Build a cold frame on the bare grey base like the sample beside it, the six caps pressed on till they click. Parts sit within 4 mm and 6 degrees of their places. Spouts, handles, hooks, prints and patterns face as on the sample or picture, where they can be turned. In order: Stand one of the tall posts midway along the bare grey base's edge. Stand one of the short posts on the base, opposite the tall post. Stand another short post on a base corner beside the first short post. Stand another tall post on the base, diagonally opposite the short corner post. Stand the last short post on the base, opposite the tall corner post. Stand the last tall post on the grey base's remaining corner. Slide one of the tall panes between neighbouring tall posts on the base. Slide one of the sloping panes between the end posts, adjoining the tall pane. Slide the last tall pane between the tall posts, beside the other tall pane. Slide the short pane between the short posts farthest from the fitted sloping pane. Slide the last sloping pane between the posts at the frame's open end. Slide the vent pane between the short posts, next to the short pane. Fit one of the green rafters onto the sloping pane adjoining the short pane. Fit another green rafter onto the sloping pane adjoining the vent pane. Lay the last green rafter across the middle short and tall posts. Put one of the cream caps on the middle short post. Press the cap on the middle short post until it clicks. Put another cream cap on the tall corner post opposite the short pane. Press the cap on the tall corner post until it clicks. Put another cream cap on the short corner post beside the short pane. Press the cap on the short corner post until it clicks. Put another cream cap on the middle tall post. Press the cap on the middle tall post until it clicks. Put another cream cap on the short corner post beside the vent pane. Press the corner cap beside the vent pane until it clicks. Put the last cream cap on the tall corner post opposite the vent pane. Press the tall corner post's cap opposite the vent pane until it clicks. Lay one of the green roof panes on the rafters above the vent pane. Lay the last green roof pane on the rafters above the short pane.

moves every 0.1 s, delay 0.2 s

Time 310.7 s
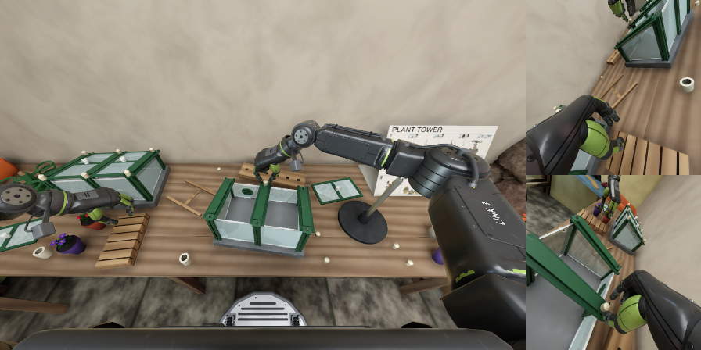C550 R501620348500600502401500516012t515528624i515566626m507544574r490540566l479539559e587563302 L386627316500600500433500426029t515475624i524431626m506431625r490460566l479461560e363553230 E500549

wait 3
Rt500505500i500495500
hold
Ri500495500
Rt500504500i501494500
Rt500504500i501494500
Rt500504500
Rt500501500
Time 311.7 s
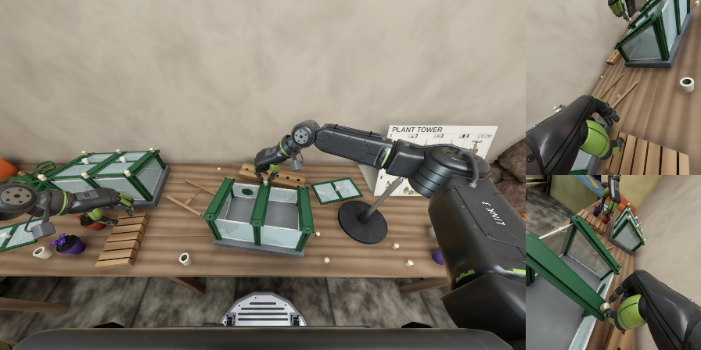C550 R501620348500600502401500516003t515534624i516559626m507544574r490540566l479539559e587564302 L386627316500600500433500426029t515475624i524431626m506431625r490460566l479461560e363553230 E500549

Rt501506498i501493498m500500499r500500499
Rt500501500i500499500m499500500r500501500
Rt500504499i500496499r500500499
Rt500508498i501493497m500500497r500500497l501501498
R501500500498500500500t500500501i500503501m500500501r500500501l500500501
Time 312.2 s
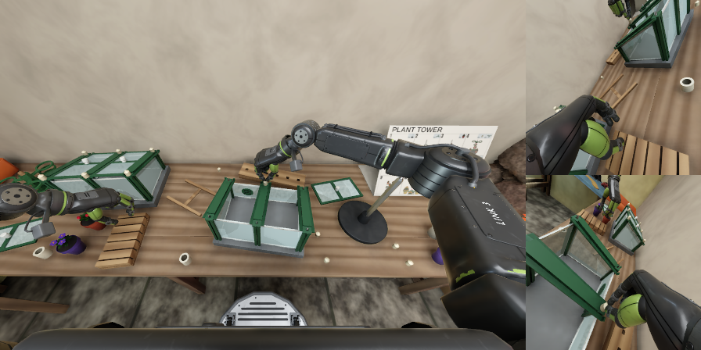C550 R501620348500600502401500516000t515538624i517553625m506544573r490540566l479539559e587564302 L386627316500600500433500426029t515475624i524431626m506431625r490460566l479461560e363553230 E500549

R501502500r500500501l500500501
R500503500499500500500t500498501i499504501
R501504499
R502506499
R503508498
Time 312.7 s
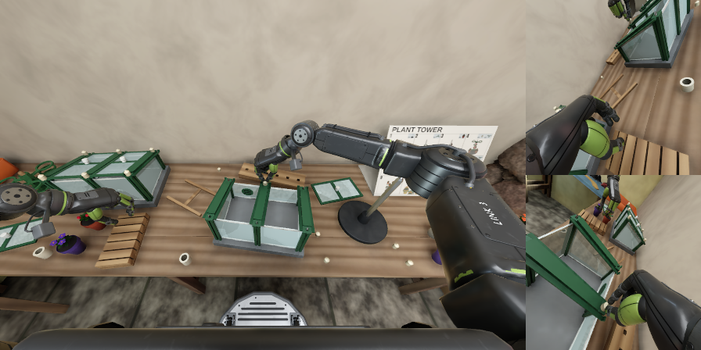C550 R500621349500600500401500516000t515538625i516556626m506544574r490540566l479539560e586564303 L386627316500600500433500426029t515475624i524431626m506431625r490460566l479461560e363553230 E500549

R504511498
R504514498
R505517498
R505518497
R506521497t501500500
